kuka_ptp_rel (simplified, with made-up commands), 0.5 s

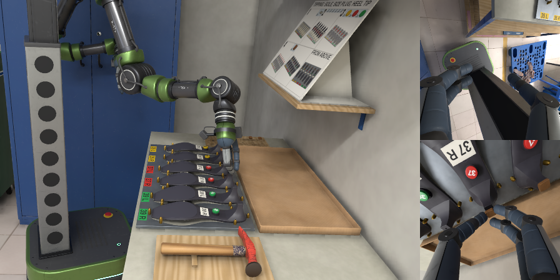R joints 56 18 82 -28 -79 -101, 376 -694 874, 27 -4 -96, 62 77 14, 5, tips 0 -12 145, 12 14 147, -12 6 145. L joints -15 -35 138 65 -99 90, 197 26 962, -3 -42 -91, -43 -81 39, 58, tips 0 39 146, 12 -37 147, -12 -37 147. Torso joints 684. Base. Camera -158 -1576 1321, 43 84 -33, 90 -42 9

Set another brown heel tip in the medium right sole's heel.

R: PTP_REL {A1 0.03, A2 -0.13, A3 -0.86, A4 -0.09, A5 0.89, A6 0.44}
R: GRIP(1.4)
L: GRIP(58.3)
